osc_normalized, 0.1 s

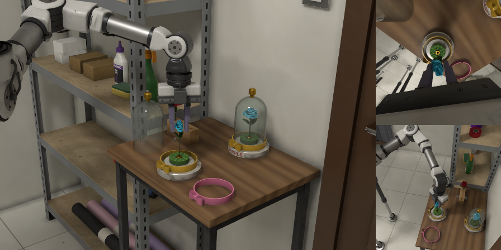R 715 -37 935, -5 -9 -99, 87 -49 0, 27. Base. Camera 11 -1079 1492, 53 75 -40, 82 -57 1

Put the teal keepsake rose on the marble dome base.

[0.001, -0.001, -0.027, 0.000, 0.000, 0.000, 0.58, 0.000, 0.000, 0.000]
